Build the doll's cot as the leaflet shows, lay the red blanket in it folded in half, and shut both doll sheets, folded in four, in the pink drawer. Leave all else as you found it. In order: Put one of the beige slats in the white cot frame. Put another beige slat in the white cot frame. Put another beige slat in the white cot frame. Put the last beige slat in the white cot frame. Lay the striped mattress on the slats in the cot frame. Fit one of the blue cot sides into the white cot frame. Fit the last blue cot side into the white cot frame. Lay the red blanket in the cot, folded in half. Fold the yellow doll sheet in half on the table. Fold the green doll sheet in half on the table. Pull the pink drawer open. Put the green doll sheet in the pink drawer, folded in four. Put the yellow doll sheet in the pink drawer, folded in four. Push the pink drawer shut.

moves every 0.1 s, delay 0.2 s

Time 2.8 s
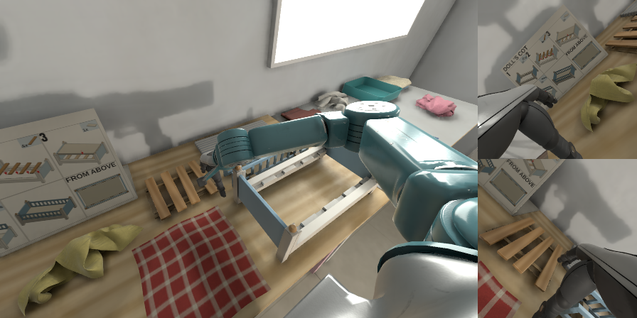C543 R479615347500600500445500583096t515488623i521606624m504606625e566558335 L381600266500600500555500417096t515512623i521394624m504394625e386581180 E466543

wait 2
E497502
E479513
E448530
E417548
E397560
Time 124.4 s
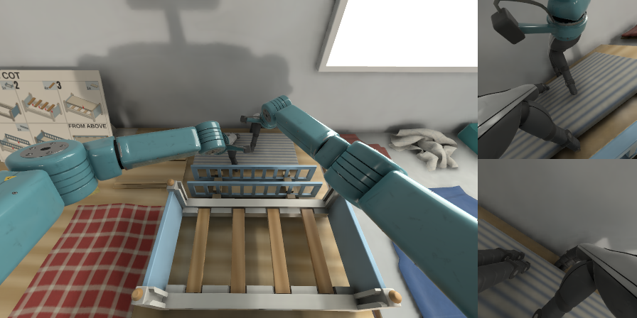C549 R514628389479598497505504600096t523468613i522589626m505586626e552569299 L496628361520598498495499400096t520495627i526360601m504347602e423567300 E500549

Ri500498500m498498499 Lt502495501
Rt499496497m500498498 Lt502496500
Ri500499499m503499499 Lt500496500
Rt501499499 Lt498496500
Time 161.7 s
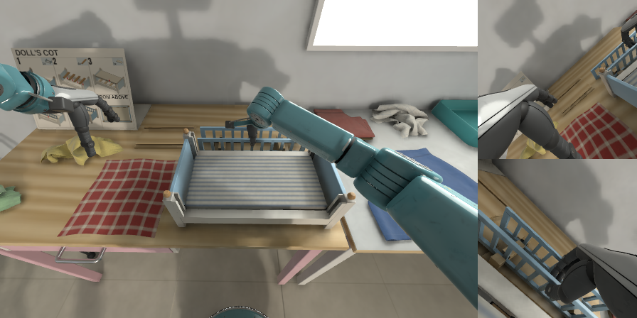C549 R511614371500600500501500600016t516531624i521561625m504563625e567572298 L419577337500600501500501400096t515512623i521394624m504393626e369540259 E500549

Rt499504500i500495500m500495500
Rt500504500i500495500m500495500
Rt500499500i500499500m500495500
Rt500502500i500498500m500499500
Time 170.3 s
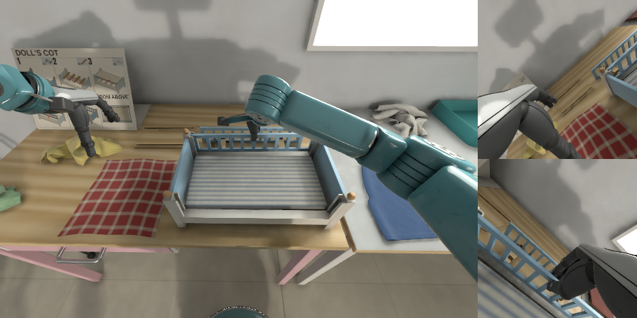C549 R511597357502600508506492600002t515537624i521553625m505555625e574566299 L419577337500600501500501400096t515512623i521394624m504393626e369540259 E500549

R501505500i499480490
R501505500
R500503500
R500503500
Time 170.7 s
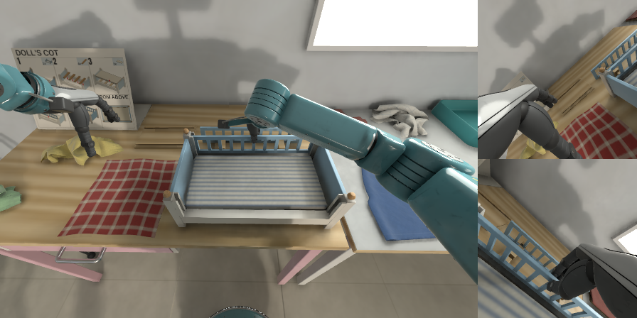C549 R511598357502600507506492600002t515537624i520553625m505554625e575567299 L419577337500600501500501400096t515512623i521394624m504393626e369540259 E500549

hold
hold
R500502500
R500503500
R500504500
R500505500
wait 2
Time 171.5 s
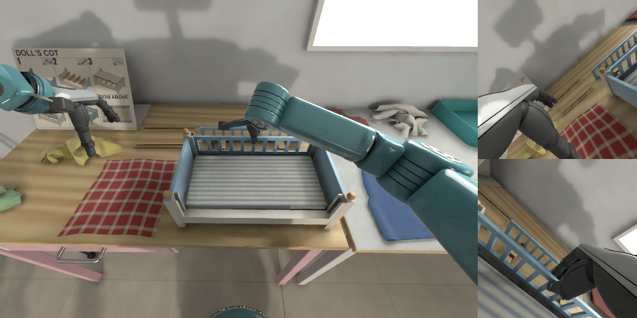C549 R511599357502600508506492599002t515537624i520553625m505554625e575567299 L419577337500600501500501400096t515512623i521394624m504393626e369540260 E500549

R500504499
R500502499
R500501500
R500499500
R500498500
R500497500
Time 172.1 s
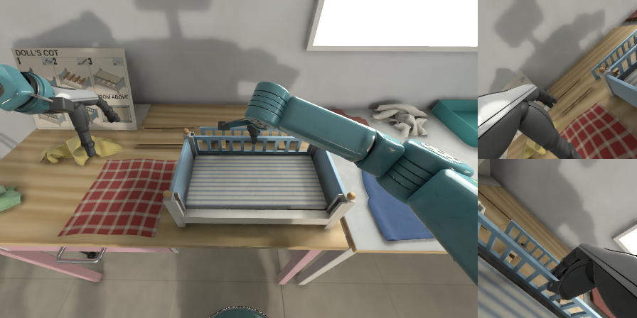C549 R511599357502600508506492600002t515537624i520553625m505554625e575567299 L419577337500600501500501400096t515512623i521394624m504393626e369540260 E500549

R500497500
hold
hold
hold
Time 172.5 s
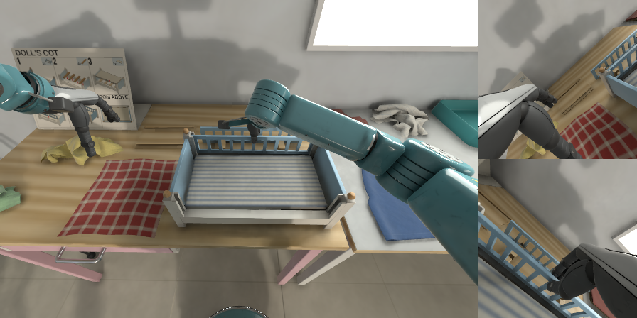C549 R511599357502600507506492600002t515537624i520553625m505554625e574567299 L419577337500600501500501400096t515512623i521394624m504393626e369540259 E500549

R500501500
R500503500
R500505500
R500505500
R500506500
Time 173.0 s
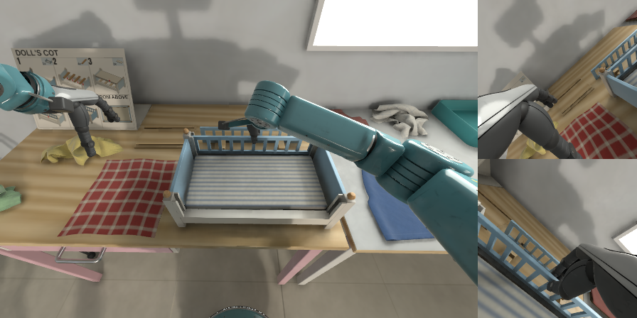C549 R511599357502600508506492600002t515537624i520553625m505554625e575567299 L419577337500600501500501400096t515512623i521394624m504393626e369540259 E500549

R500508500
R500509499
R500511499
hold
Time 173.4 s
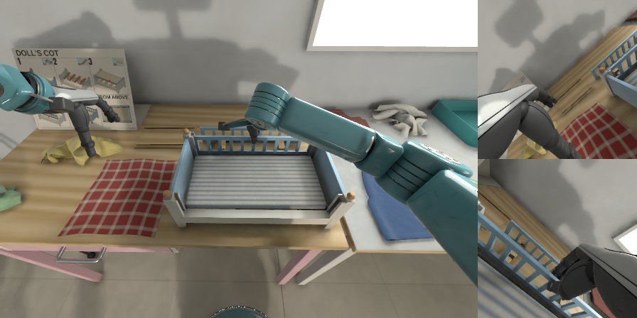C549 R511600357501600508506492599002t515537624i520553625m505554625e574568299 L419577337500600501500501400096t515512623i521394624m504393626e369540260 E500549

hold
hold
hold
hold
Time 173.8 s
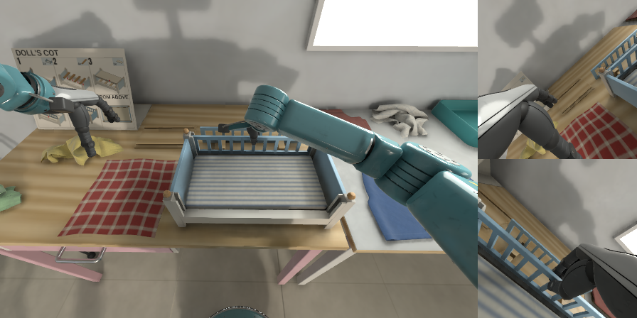C549 R511601357502600508506492599000t515538624i520552625m505553624e574568299 L419577337500600501500501400096t515512623i521394624m504393626e369540260 E500549

R501504500
R501502500
R501500500
R501498500
R500497500
R500495500
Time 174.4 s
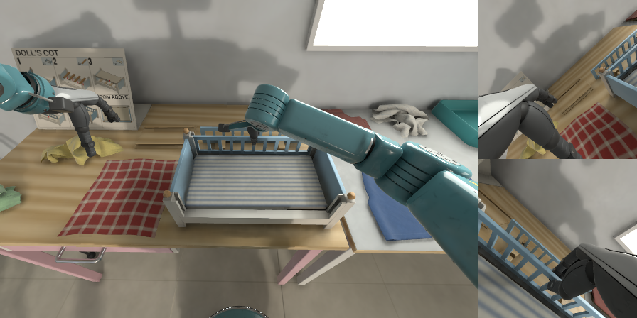C549 R511601357501600508506492600000t515538624i520552625m505553624e575568298 L419577337500600501500501400096t515512623i521394624m504393626e369540260 E500549

R500494500
R500495500
R500497500
hold
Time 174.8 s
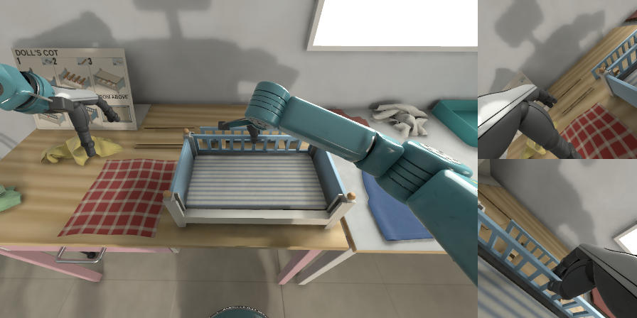C549 R511599357502600507506492600000t515538624i520552625m505553624e574567299 L419577337500600501500501400096t515512623i521394624m504393626e369540259 E500549

hold
R500500500500500499500
hold
hold
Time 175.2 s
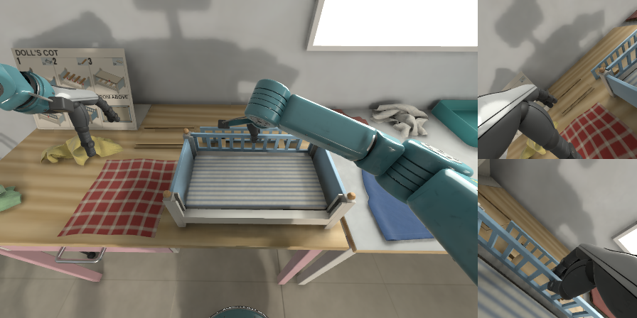C549 R511598357502600507506492600000t515538624i520552625m505553624e574567299 L419577337500600501500501400096t515512623i521394624m504393626e369540259 E500549

R500502500
R500504500
R500505500
R501504500
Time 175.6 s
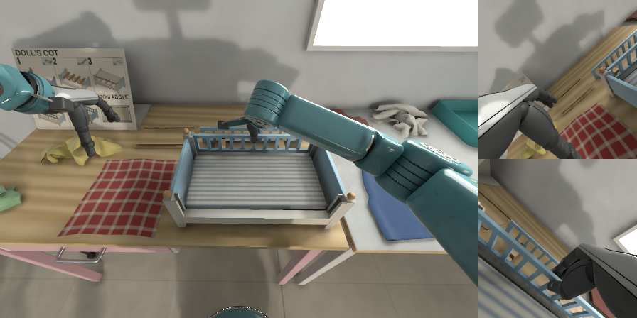C549 R511599357502600507506492600000t515538624i520552625m505553624e574567299 L419577337500600501500501400096t515512623i521394624m504393626e369540259 E500549

R501505500
hold
hold
hold
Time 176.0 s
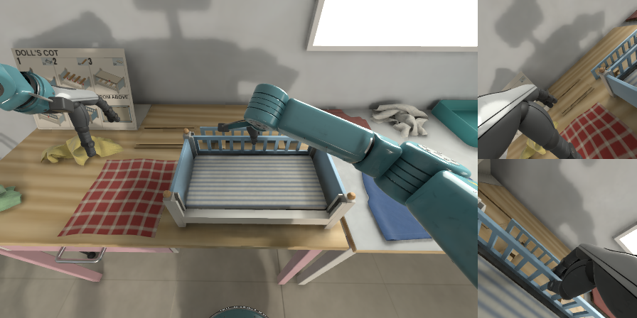C549 R511600357502600508506492600000t515538624i520552625m505553624e574568299 L419577337500600501500501400096t515512623i521394624m504393626e369540260 E500549

Rt502514495i500491496m500496498
Rt500499500i500499500m500499500
Ri500501500m500501500
Rt500498500i499501500m500502500
Rt500499500i500502500
Rt500498500i500503500m500503500
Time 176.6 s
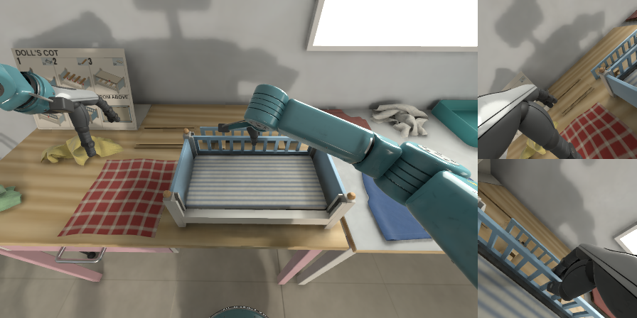C549 R511601357502600507506492600003t514536624i521553625m505554625e574568298 L419577337500600501500501400096t515512623i521394624m504393626e369540260 E500549

Rt501492500i500511500m500509500
Rt501487500i500516500m500515500
hold
Ri501508500
Rt500498500
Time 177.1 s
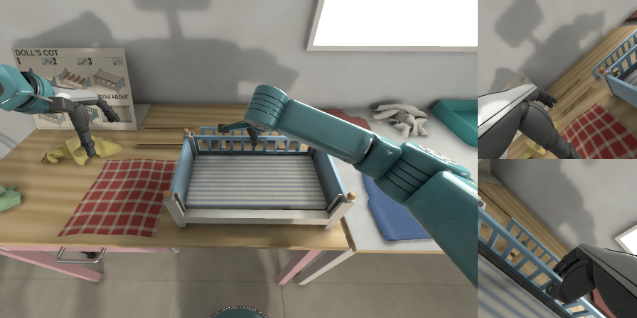C549 R511601357503600507506492600019t515529624i520563625m505563625e574568298 L419577337500600501500501400096t515512623i521394624m504393626e369540259 E500549

hold
Rm499501500
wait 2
R500491500e502493502
R500482500e501488504
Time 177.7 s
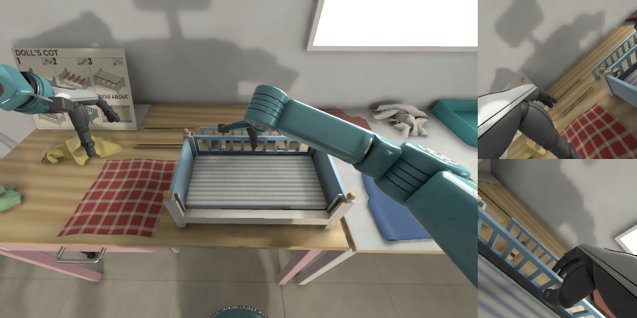C549 R511601357503600507506492600034t515522624i521571625m504571625e574568298 L419577337500600501500501400096t515512623i521394624m504393626e369540259 E500549

R500478502
R500480504
R500482509499499501500
R500484514497499501500
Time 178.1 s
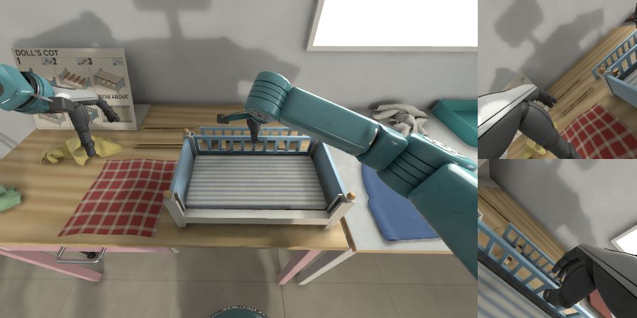C549 R511594357503600508506492600034t515522624i521571625m504571625e574565300 L419577337500600501500501400096t515512623i521394624m504393626e369540260 E500549

R500487522496498501500
R501491529496497501500
R501496532496498501500
R501500531497499501500
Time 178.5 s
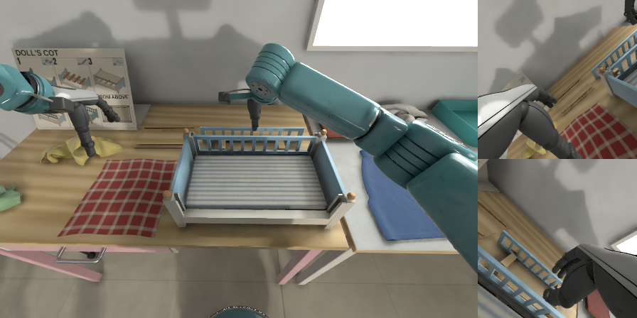C549 R511588364501600503504497600034t515522624i521571625m504571625e571560302 L419577337500600501500501400096t515512623i521394624m504393626e369540260 E500549

R500505530499499501500
R499510530
R500514527
R500517522
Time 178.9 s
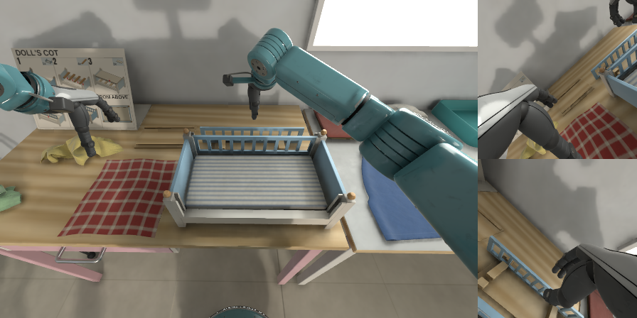C549 R511589377500600498502502600034t515522624i521571625m504571625e564556303 L419577337500600501500501400096t515512623i521394624m504393626e369540260 E500549

R500518514
R500519508
R500521503
R499521501
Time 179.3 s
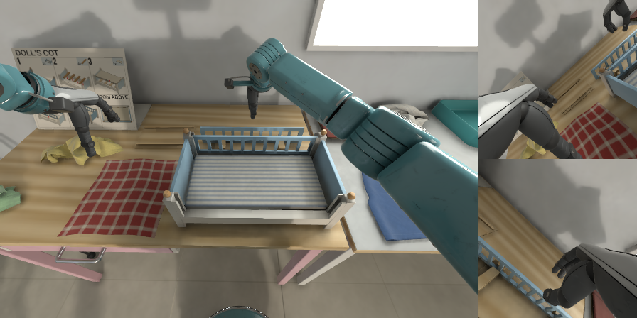C549 R511595385500600499502501600034t515522624i521571625m504571625e556555304 L419577337500600501500501400096t515512623i521394624m504393626e369540259 E500549

R500522500
R500520500
R500513500
hold
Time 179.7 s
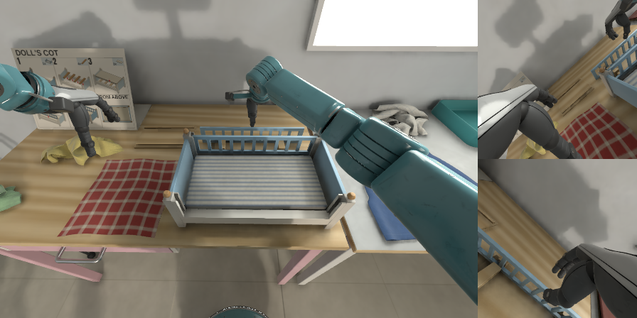C549 R511604386500600499502501600034t515522624i521571625m504571625e555559303 L419577337500600501500501400096t515512623i521394624m504393626e369540259 E500549

hold
hold
R500503500
R500506500
R500508499
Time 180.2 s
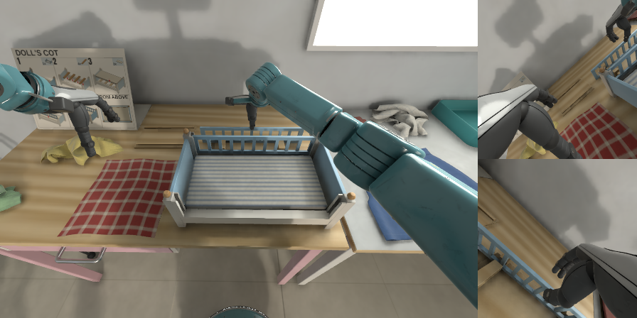C549 R511607386500600499502501600034t515522624i521571625m504571625e554561302 L419577337500600501500501400096t515512623i521394624m504393626e369540259 E500549

R500508499
R500508500
R500507500e501500500
R500507499e501500500
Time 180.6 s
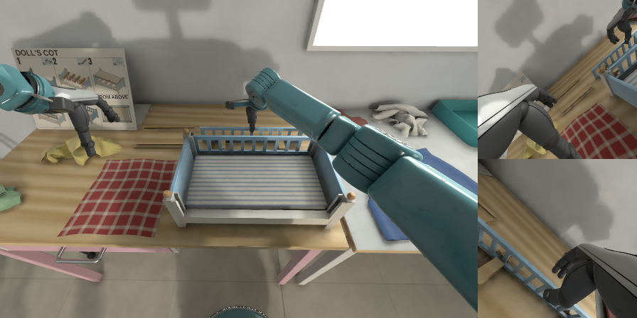C549 R511610386500600499502501600034t515522624i521571625m504571625e554562302 L419577337500600501500501400096t515512623i521394624m504393626e369540259 E500549

R501506500
R500505500
hold
R500500500
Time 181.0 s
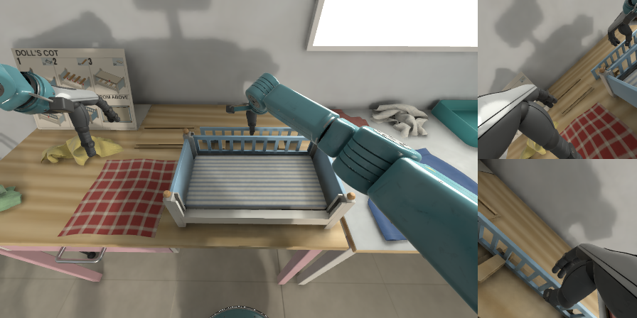C549 R511613386500600499502501600034t515522624i521571625m504571625e554563302 L419577337500600501500501400096t515512623i521394624m504393626e369540260 E500549

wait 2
Rt500504500i500495500m500496500
hold
Rt500504500i500495500m500496500
Rt500504500i500495500m500496500
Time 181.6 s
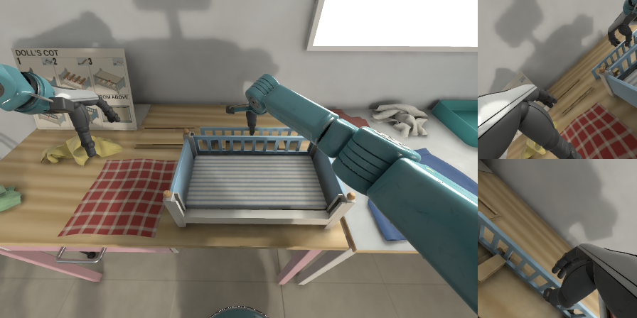C549 R511613386500600499502501600030t515524624i521569625m504570625e554563302 L419577337500600501500501400096t515512623i521394624m504393626e369540259 E500549

Ri500495500m500496500
Rt500503500i500495500m500496500
Rt500503500i500495500m500496500
Rt500504500i500495500m500496500
